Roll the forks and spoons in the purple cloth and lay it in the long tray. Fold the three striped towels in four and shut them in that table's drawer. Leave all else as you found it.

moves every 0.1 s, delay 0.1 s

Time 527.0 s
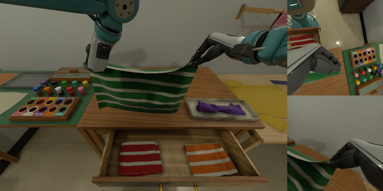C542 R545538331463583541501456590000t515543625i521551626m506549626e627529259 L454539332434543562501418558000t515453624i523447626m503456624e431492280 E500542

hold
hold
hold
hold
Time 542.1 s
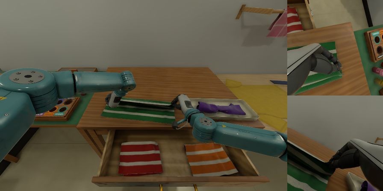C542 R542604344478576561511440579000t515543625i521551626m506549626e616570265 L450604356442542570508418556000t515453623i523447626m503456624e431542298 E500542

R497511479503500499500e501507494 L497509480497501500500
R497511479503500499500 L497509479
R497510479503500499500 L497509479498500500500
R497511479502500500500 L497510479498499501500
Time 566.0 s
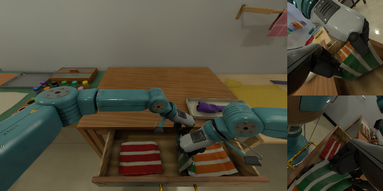C542 R542608283509600499400509502000t514535624i521549625m505550625e627541260 L542609306511599500401511502000t516463625i522449626m505450625e444555297 E500542

R484513500 L484513501
R484512500501500499500 L484513501
R485513500 L484513500500500499500
R484513500 L484513500
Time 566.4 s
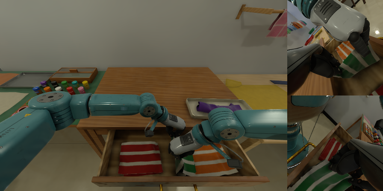C542 R535614283510599500401510502000t514535624i521549625m505550625e622544268 L535614306512599500401512502000t516463625i522449626m505450625e437559296 E500542

R484514500500500499500 L485514500500500499500e486505497
R485514500 L485514500
R485514500500500499500 L484514501500500499500
R485513500e484507514 L484514501
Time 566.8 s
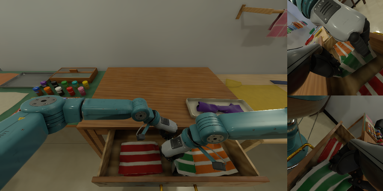C542 R529620283512599499401512502000t514535624i521549625m505550625e616548274 L529620306513599500401513502000t516463625i522449626m505450625e431561294 E500542

R485513500500500499500 L484514500500500499500
R485513500 L484514500500500499500
R484514500500500499500 L485514501
R484514500 L485514501500500499500
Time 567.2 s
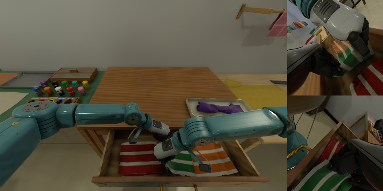C542 R522626283513599499401513501000t514535624i521549625m505550625e609551280 L522626306515599500401515502000t516463625i522449626m505450625e425565292 E500542

R485514500500500499500 L484513501500500499500
R485513500 L484513500500500498500
R484513500500500499500 L484513501
R484513500500500499500 L484514501
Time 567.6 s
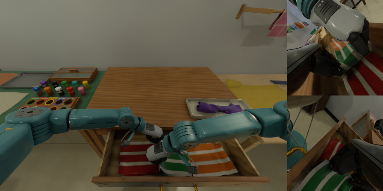C542 R515631283514599499401514501000t514535624i521549625m505550625e601556284 L516632306517598500402517501000t516463625i522449626m505450625e419568289 E500542

R484513500501500498500 L484513501500500499500
R484513500 L484513500500500498500
R483513500500500498500 L483513500500500498500
R484512500500500498500 L483512501500500498500
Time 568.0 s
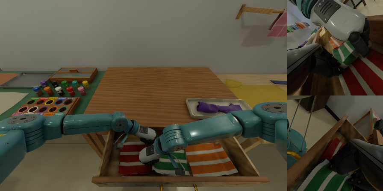C542 R509637284517599499401517501000t514535624i521549625m505550625e593561287 L509637306519598500402519501000t516463625i522449626m505450625e414572285 E500542

R487508500500500498500 L487509501500500498500
R492505500 L491506500
R496503499 L496503500500500499500e497500499
hold
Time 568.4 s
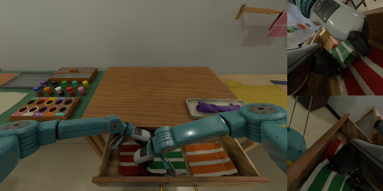C542 R504640284519598499402519501000t514535624i521549625m505550625e586564289 L504641306521598500402521501000t516463625i522449626m505450625e409575282 E500542

R500500500
hold
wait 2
R499502500 L498502500
R497504500 L496504500
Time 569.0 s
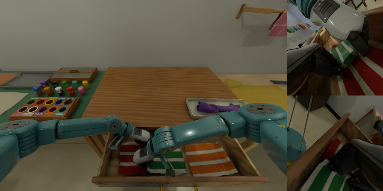C542 R504640284519598499402519501000t514535624i521549625m505550625e586565289 L504641306522598500402522501000t516463625i522449626m505450625e409574282 E500542

R496506499 L495505500
R496505499 L496505500
R497503500
L499501501
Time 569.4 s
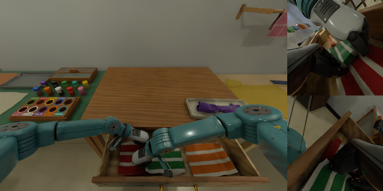C542 R502642283519598499402519501000t514535624i521549625m505550625e585566289 L502643306522598500402522501000t516463625i522449626m505450625e408575281 E500542

hold
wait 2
Rt503524490i498486493m499494496 Lt502474489i497515493m499505496
Rt502509497i500502499m499505499 Lt500492496i498499499m499495499
Rt501496500i499513501m499512500 Lt499505499i499488501m499488500
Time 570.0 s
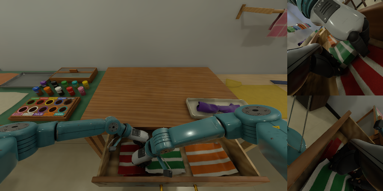C542 R502642284519598499402519501000t515536624i523549625m504551625e584566289 L502643306522598500402522501000t516463625i522449626m504449625e408575281 E500542

Rt501493501i498512500m500513500 Lt499509499i499489499m500487500
Rt501490501i498514499m500510500 Lt499511501i500487499m500489501
Rt500495500i500507500m500504500 Lt500505500i500494499m500496500
Ri500503500 Lt500501500i500498500
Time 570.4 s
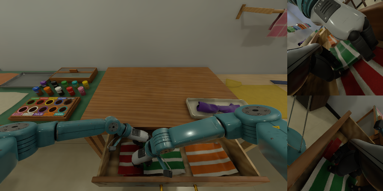C542 R502642283519598499402519501020t515530625i521564625m504565625e584566289 L502643306522598500402522501021t515471624i521436625m504435625e408575281 E500542

Ri500499500 Lm500501500
Lt500499500i500499500m500499500
Ri500499500 Lt501495499i500501500m500501500
Lt501491498i500504499m500502499
Lt501490497i500506498m500503499
Lt500493499i500504499
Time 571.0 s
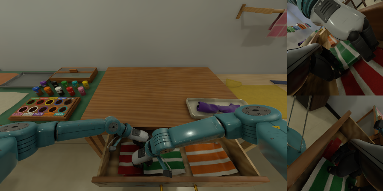C542 R502642284519598499402519501020t515529624i521564625m504565625e584566289 L502643306522598500402522501016t516467623i521436625m504436625e408575281 E500542

Lt499508502i500497501m500499501
hold
hold
hold
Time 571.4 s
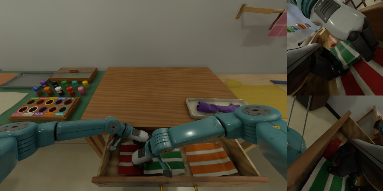C542 R502642284519598499402519501020t515529624i521564625m504565625e584566289 L502643306522598500402522501016t515468624i521437625m504436625e408575281 E500542

Lt500501500
hold
R499495500e498494503 L499495500
R497488500 L497488500
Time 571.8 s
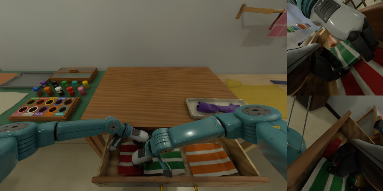C542 R502642284519598499402519501020t515529624i521564625m504565625e584566289 L502642306522598500402522501020t515471624i521436625m504436625e408575281 E500542

R496480500 L496480500
R497474500 L497474500499500501500
R499469499500500502500 L499471499499501503500
R500466498500500504500 L500470499500500505500e497475509
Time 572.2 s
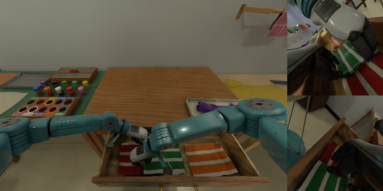C542 R501633284519598499402519501020t515529624i521564625m504565625e584562291 L501633306521598500402521501020t515471624i521436625m504436625e406571282 E500542

R501467498500500506500 L501470498500500506500e499474510
R501470498500500506500 L501470497500500505500e500476509
R501478498500502507500 L500472497500498503500
R502486498501504509500 L497474499500495502500
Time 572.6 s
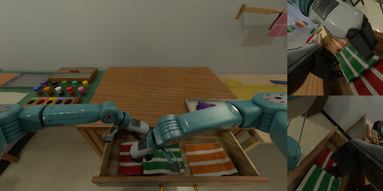C542 R501620283510599500401510502020t515529624i521564625m504565625e589555291 L501621305514599500401514501020t515471624i521436625m504436625e405561286 E500542

R505491498502505511500 L493475500500492500500
R509492499502506512500 L488476500500490498500
R511493499502507512500 L482478500501489497500
R513495498502507512500 L478479500501489497500
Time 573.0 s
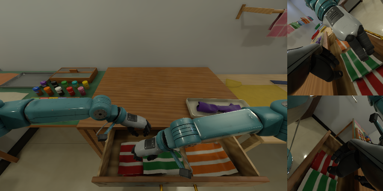C542 R503616282494600502401494510020t515529624i521564625m504565625e599557285 L497610305515599502402515489020t515471624i521436625m504436625e400555284 E500542

R515496498502507512500 L475479501500489497500
R516496499502507512500 L473479501500490497500
R517497499502506512500 L472481500500490497500
R518498499502506512500 L471482500501489497500
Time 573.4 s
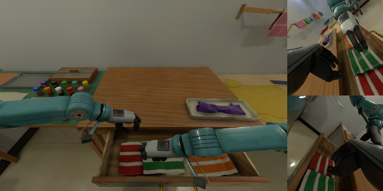C542 R508614282477597507405477520020t515529624i521564625m504565625e612562274 L486601306518598506405519474020t515471624i521436625m504436625e388551276 E500542

R519499499502507512500 L472483501501489498500
R519500498502507512500 L473484501500489498500
R518500497503508511500 L475485501500490498500e482489475
R518501497503510510500 L477486500501490498500
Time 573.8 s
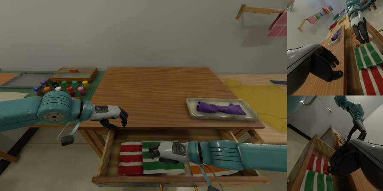C542 R516613281462591513413460528020t515529624i521564625m504565625e624564258 L475594306521597510412523459020t515471624i521436625m504436625e379548264 E500542

R518501496504511508500 L479486500501490498500
R518501495505512507500 L480487501501489498500
R516501495505512506500 L482489502501490498500
R515501494504510505500 L485491502502492499500
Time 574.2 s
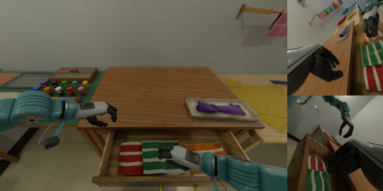C542 R523613280454585525424448538020t515529624i521564625m504565625e630567240 L466589307522596515420527446020t515471624i521436625m504436625e373545254 E500542

R514501495504509505500e503504464 L487492502501493499500
R513501495504509505500 L488493502501493499500
R512501494503508505500 L488493502501494499500
R513501494503508504500 L488493502501494499500
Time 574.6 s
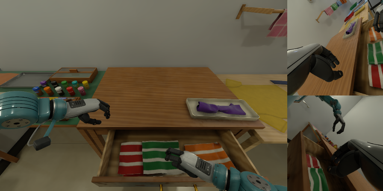C542 R528613278452580535433440544020t515529624i521564625m504565625e631569223 L460585308522596519427529439020t515471624i521436625m504436625e370543248 E500542

R514501493504509505500 L487493502501493499500
R517502492505511506500 L485493502501492499500
R522503491504512506500 L483492503501491499500
R525504490504513505500e442512416 L482492503501490498500
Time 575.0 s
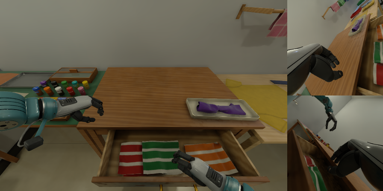C542 R535613276451574547445432549020t515529624i521564625m504565625e625574199 L454582309521595523434531432020t515471624i521436625m504436625e368542242 E500542

R524504490504513505500e434509427 L483493504502490498500
R519503491503511504500e446504451 L486495503502492499500
R512501495503507503500e466502474 L491497502501495500500
R506501499
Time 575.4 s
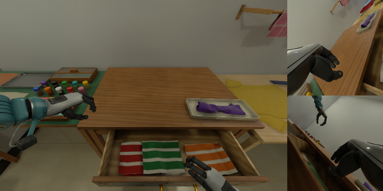C542 R544614272455568558458427553020t515529624i521564625m504565625e601578170 L448579310520594528444534425020t515471624i521436625m504436625e367541236 E500542

hold
hold
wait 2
R505500495501503501500t500503500i500497500m500496500
R511500490502507501500t500504500i500496500m500495500
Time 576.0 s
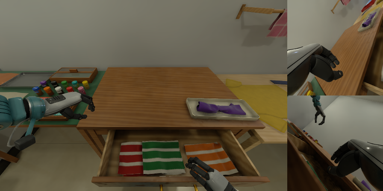C542 R545614272455567559459426553020t515529624i521564625m504565625e597578168 L447579310520594528444534424020t515471624i521436625m504436625e366541235 E500542

R516501485503511501500i500496500m500495500
R519502482504514502500t500504500i500496500m500495500
R520503482505515502500i500496500m500495500
R519504483505515502500t500503500i500495500m500495500
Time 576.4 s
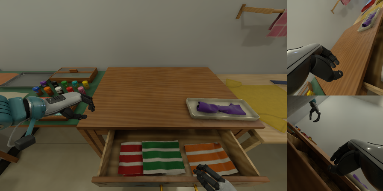C542 R551614267463563568469423555011t516533624i521560625m504559625e580574157 L448579310520594528444534424020t515471624i521436625m504436625e366541235 E500542

R517504484504515502500t500504500i500495500m500495500e455491492
R515505485504515502500i500495500m500495500e465491495
R513506487505515502500t499504500i500495500e471493497
R511508488504514502500t499504500e477496500
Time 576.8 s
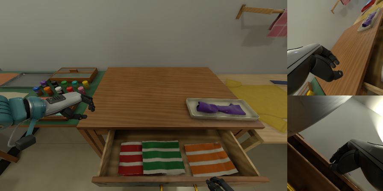C542 R559615260477558579483418555001t516537624i521554626m504552626e560570153 L448579310520594528444534424020t515471624i521436625m504436625e366541235 E500542

R509512489503511501500t500504500e486499501
R508517490503508500500t500502500e493505503
R507523492503507500500t501504498i500496498m500498499e498511505
R506526494502506501500t501509497i499493497m500497498e501515507
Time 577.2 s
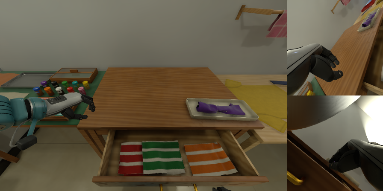C542 R564621256490553584494415552000t515540625i521552626m504551625e553570154 L448580311520594528444534424020t515471624i521436625m504436625e366541235 E500542

R504526496502505500500t501508497e504515507
R502525499501505500500t501503499i500497499m500499500e506516508
R501525503500505500500e507517509
R501524505500504500500i500497499e508516509
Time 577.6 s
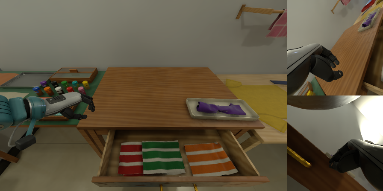C542 R566631254497550587499413550000t515541624i521551625m504549624e555576156 L447579310520594528444534424020t515471624i521436625m504436625e366541235 E500542

R500518505e507513508
R500512504499501500500e505508505
R500507503499501500500t500503499e502504502
hold
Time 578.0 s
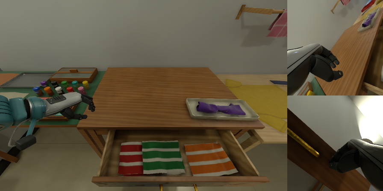C542 R567639256500550587501413550000t515541624i521551625m504549625e557582160 L447579310520594528444534424020t515471624i521436625m504436625e366541235 E500542

R500500500
hold
hold
hold
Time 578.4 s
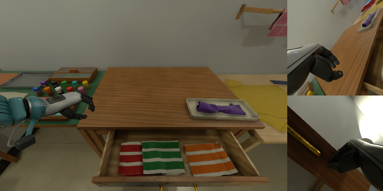C542 R567639256501550587501413550000t515541624i521551625m504549625e557582160 L447579310520594528444534424020t515471624i521436625m504436625e366541235 E500542

R500500504
R500500508e507503502
R501501513e512506504
R501501515e514507505
R500500517e514508506
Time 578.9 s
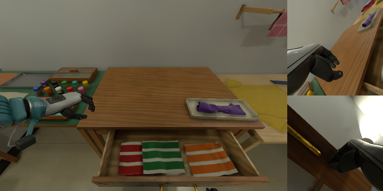C542 R567639259501550587501413550000t515541624i521551625m504549625e560584161 L448579310520594528444534424020t515471624i521436625m504436625e366541235 E500542

R500500518e514508506
R500500519t501503499i500499500e514509508
R500500520e514509509
R500500519e513509509
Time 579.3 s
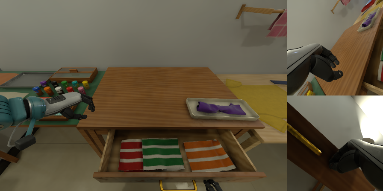C542 R567639266501550587501413550000t514540624i521549625m504549625e566587163 L448579310520594528444534424020t515471624i521436625m504436625e366541235 E500542

R500501519e513510510
R501500519e513509510
R501500519e512509511
R501500519i500500499e511509511
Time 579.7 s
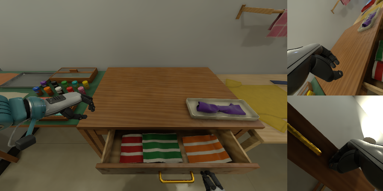C542 R567640274501550587501413550000t514540624i521549625m504549625e571591167 L448579310520594528444534424020t515471624i521436625m504436625e366541235 E500542

R500500519i500501500e511509512
R500500519t501503499e511509512
R501501519
R501501519
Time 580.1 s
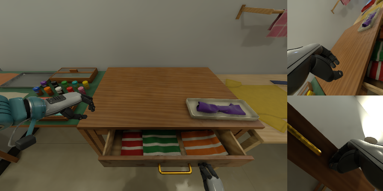C542 R567640281501550587501413550000t514540624i521549625m504549625e576594172 L448579310520594528444534424020t515471624i521436625m504436625e366541235 E500542

R501500518
R501500518
R501500519
R501501519
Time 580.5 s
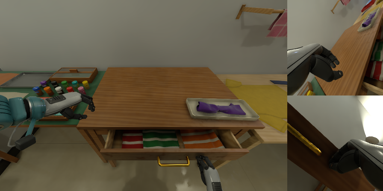C542 R567640289501550587501413550000t514540624i521549625m504549625e576598176 L448579310520594528444534424020t515471624i521436625m504436625e366541235 E500542

R501500519
R501500519
R501500519
R501500519
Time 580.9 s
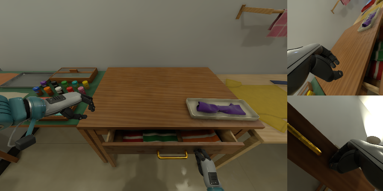C542 R567640296501550587501413550000t514540624i521549625m504549625e576602181 L448579310520594528444534424020t515471624i521436625m504436625e366541235 E500542

R501500519t500502499
R501500519
R501500519
R501500519
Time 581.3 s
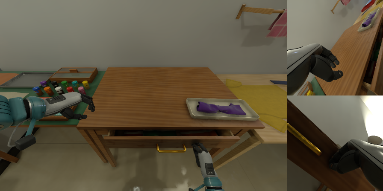C542 R567640304501550587501413550000t514539624i521549625m504549625e575605187 L448579310520594528444534424020t515471624i521436625m504436625e366541235 E500542

R501501518
R501501518
R501500518
R501500515
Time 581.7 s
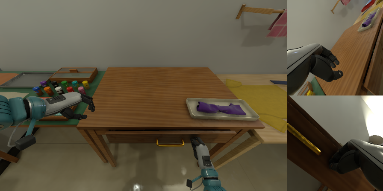C542 R568640311501550587501413550000t514539624i521549625m504549625e575608193 L448579310520594528444534424020t515471624i521436625m504436625e366541235 E500542

R501500510
R501500505
hold
hold
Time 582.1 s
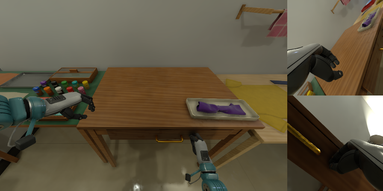C542 R568640316501550587501413550000t514539624i521549625m504549625e575610196 L448579310520594528444534424020t515471624i521436625m504436625e366541235 E500542

R500501502
R500501503
R500501504
R500500504
R500500505
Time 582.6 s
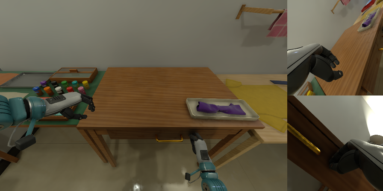C542 R568640316501550587501413550000t514539624i521549625m504549625e575610197 L448579310520594528444534424020t515471624i521436625m504436625e366541235 E500542

R501500505
R501501504
hold
hold
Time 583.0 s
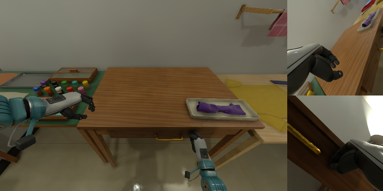C542 R568640318501550587501413550000t514539624i521549625m504549625e575610199 L448579310520594528444534424020t515471624i521436625m504436625e366541235 E500542

R500500501
hold
Rt501503499
hold
R500500503
R500500505
hold
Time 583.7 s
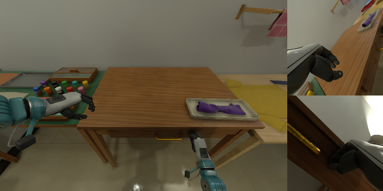C542 R568639319501550587501413550000t514539624i521548624m504548625e575610199 L448579310520594528444534424020t515471624i521436625m504436625e366541235 E500542

Rm500501500
hold
Rt501503499i501502501
hold
R500501504i501503501
R500501505
R500502506
R500502505t500503499
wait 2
R500502498t500498500i502509503m500507502 Lt500506500i500494500m500493500
